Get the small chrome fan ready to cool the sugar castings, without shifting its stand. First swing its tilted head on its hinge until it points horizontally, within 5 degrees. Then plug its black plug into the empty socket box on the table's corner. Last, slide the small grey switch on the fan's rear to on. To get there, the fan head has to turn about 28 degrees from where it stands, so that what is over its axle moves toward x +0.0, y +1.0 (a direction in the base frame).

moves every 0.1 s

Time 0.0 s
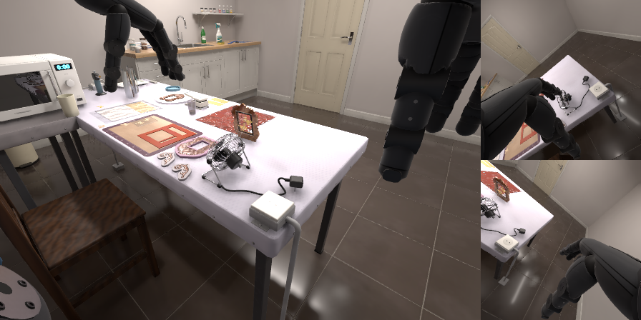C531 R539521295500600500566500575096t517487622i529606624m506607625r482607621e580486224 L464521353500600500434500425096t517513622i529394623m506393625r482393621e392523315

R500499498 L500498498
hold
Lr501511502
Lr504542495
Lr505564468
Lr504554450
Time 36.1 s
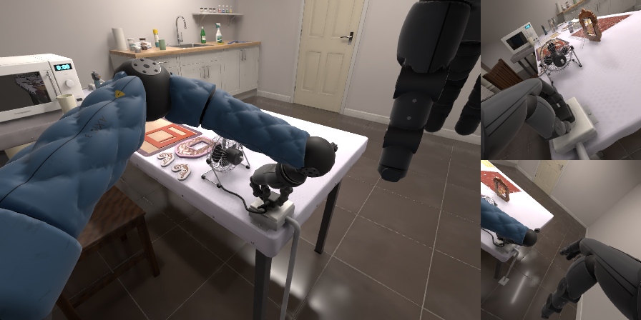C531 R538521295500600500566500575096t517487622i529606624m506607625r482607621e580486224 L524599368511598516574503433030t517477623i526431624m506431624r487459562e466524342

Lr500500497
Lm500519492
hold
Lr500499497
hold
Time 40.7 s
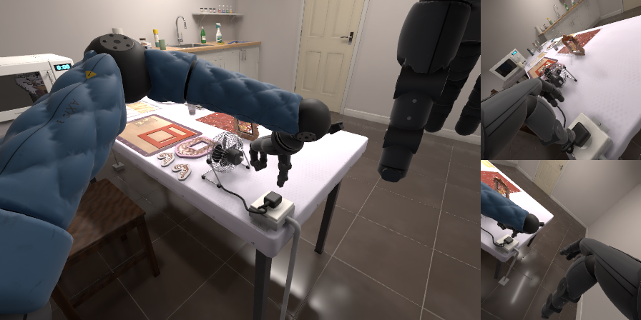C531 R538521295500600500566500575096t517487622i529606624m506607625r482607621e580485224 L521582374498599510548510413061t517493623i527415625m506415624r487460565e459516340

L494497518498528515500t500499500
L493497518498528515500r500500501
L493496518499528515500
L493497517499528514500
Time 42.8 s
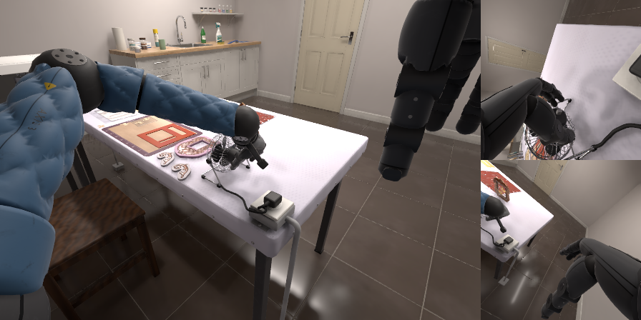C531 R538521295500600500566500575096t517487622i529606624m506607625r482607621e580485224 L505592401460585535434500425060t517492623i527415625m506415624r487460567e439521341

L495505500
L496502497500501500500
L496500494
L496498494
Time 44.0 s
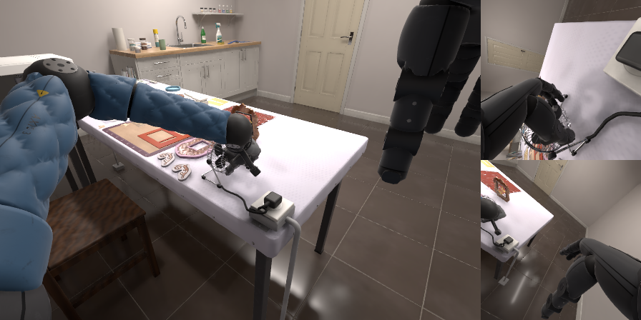C531 R539521295500600500566500575096t517487622i529606624m506607625r482607621e580486224 L502594399461585535434500425061t517492623i527415625m506414625r487460567e434523341

Lm500503500
hold
Lm500503500
Lm500503500
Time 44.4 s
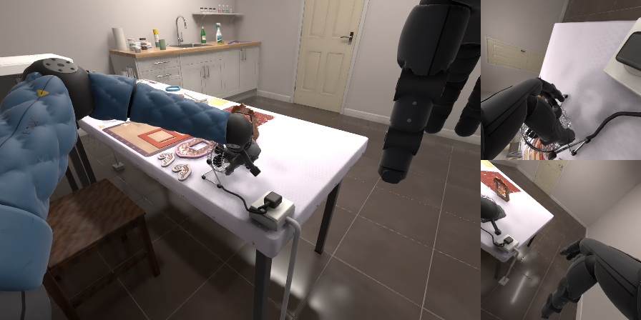C531 R539521295500600500566500575096t517487622i529606624m506607625r482607621e580486224 L502594399461585535434500425061t517492623i527415625m506414625r487460567e434523341

hold
hold
Lm500503500
hold
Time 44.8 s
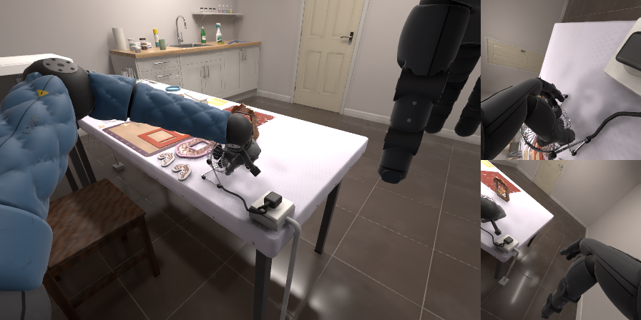C531 R538521295500600500566500575096t517487622i529606624m506607625r482607621e580486224 L502594399461585535434500425061t517492623i527415625m506414625r487460567e434523341

hold
L499498498m500504499
hold
L499498498
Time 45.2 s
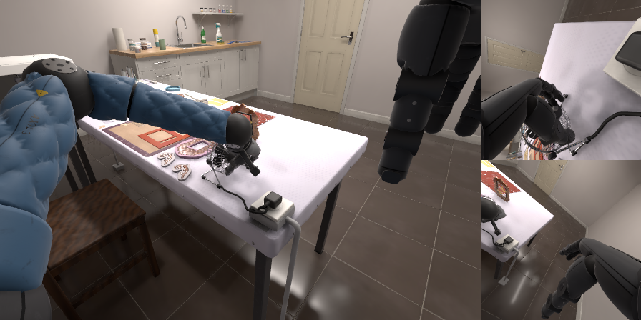C531 R538521295500600500566500575096t517487622i529606624m506607625r482607621e580486224 L502594399461585535434500425060t517492623i527415625m506415624r487460567e434523341

L499498498
Lm500502500
hold
hold
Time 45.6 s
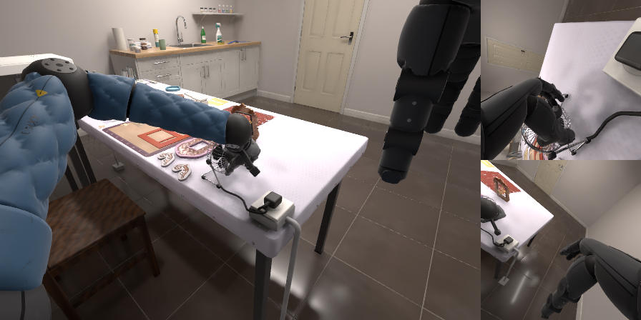C531 R538521295500600500566500575096t517487622i529606624m506607625r482607621e580486224 L501594399461585535434500425060t517492623i527415625m506416624r487460567e434523341

hold
hold
hold
L503498500t500501500i500499500m500501500
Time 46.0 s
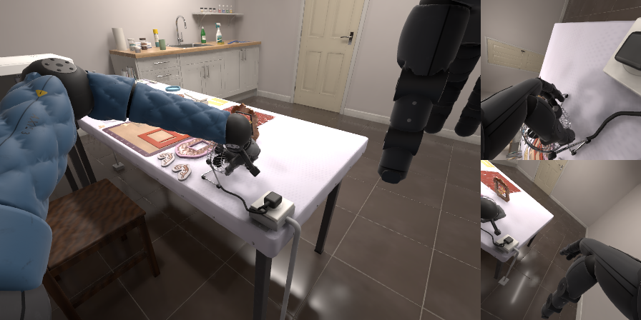C531 R538521295500600500566500575096t517487622i529606624m506607625r482607621e580486224 L501594399461585535434500425060t517492623i527415625m506416624r487460567e434523341

L508496501t500506500i501493500m500494500
L512491497t500512500i501488500m500486500
L514484491t500516500i502484500m500481500
L516473487t500516498i501485499m500482500
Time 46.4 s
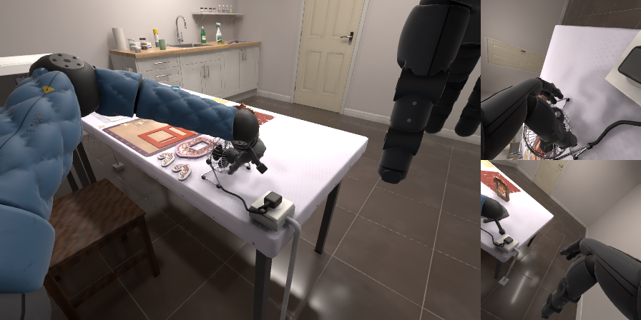C531 R539521295500600500566500575096t517487622i529606624m506607625r482607621e580486224 L506591398461585535434500425083t517503624i528403625m506404625r487460567e438521341

L516465485m500489500
L515461485
L513462486
L511466488
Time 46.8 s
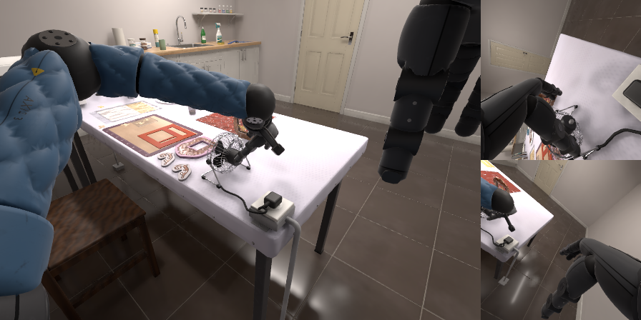C531 R539521295500600500566500575096t517487622i529606624m506607625r482607621e580486224 L512576392461585535434500425096t517512622i529395624m506393625r487460567e441514338

L509472490
L507478492
L505485495
L502492497
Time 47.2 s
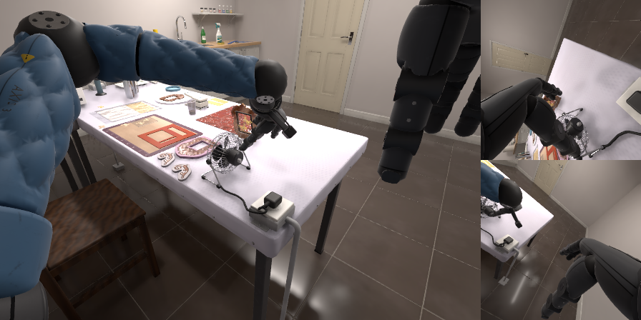C531 R538521295500600500566500575096t517487622i529606624m506607625r482607621e580486224 L516567389461585535434500425096t517513622i529395624m506393625r487460567e443509337

L501496498
hold
hold
hold
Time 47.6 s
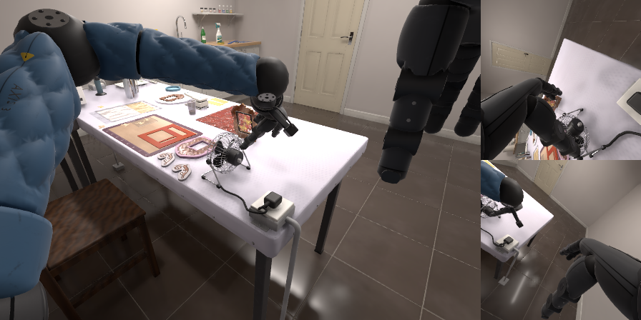C531 R538521295500600500566500575096t517487622i529606624m506607625r482607621e580486224 L516566389461585535434500425096t517513622i529395624m506393625r487460567e443509336

hold
hold
hold
L500499499
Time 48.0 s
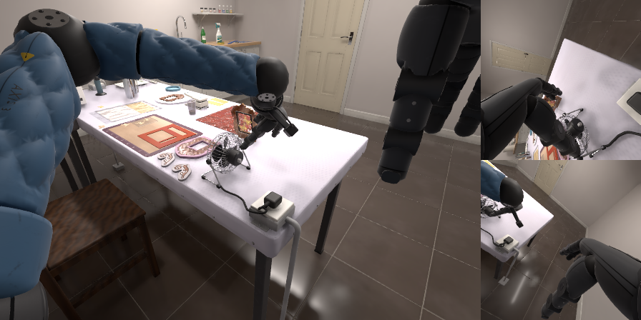C531 R538521295500600500566500575096t517487622i529606624m506607625r482607621e580486224 L516566389461585535434500425096t517513622i529395624m506393625r487460567e443509336

hold
hold
hold
hold
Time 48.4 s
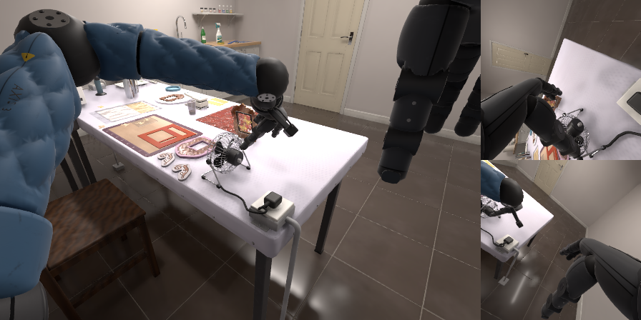C531 R538521295500600500566500575096t517487622i529606624m506607625r482607621e580486224 L516566389461585535434500425096t517513622i529395624m506393625r487460567e443509336

hold
hold
hold
hold
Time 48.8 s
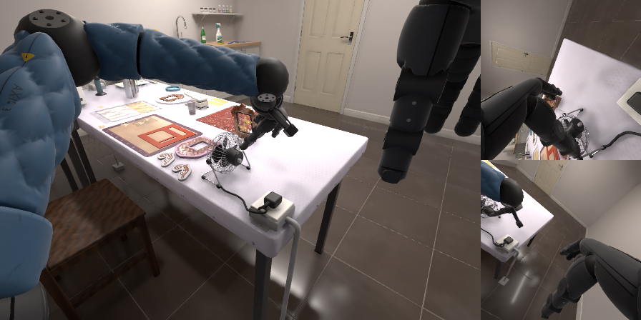C531 R538521295500600500566500575096t517487622i529606624m506607625r482607621e580486224 L516566389461585535434500425096t517513622i529395624m506393625r487460567e443509336

hold
hold
hold
hold
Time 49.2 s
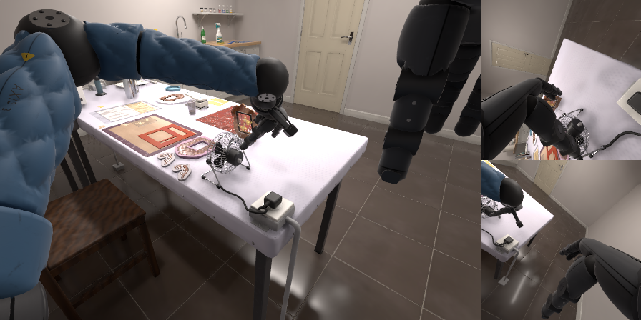C531 R538521295500600500566500575096t517487622i529606624m506607625r482607621e580486224 L516566389461585535434500425096t517513622i529395624m506393625r487460567e443509336

hold
hold
hold
hold
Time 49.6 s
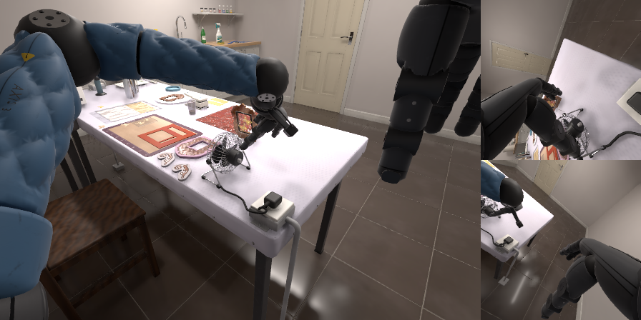C531 R538521295500600500566500575096t517487622i529606624m506607625r482607621e580486224 L516566389461585535434500425096t517513622i529395624m506393625r487460567e443509336

hold
hold
hold
hold
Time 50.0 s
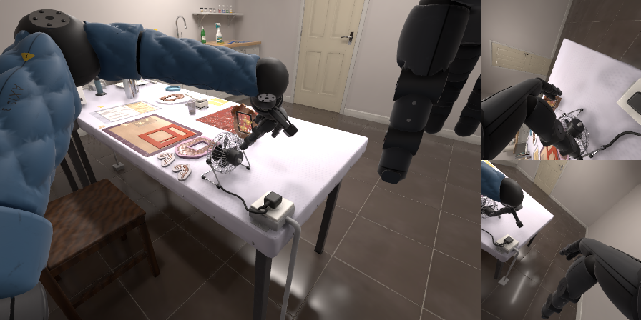C531 R538521295500600500566500575096t517487622i529606624m506607625r482607621e580486224 L516566389461585535434500425096t517513622i529395624m506393625r487460567e443509336

done
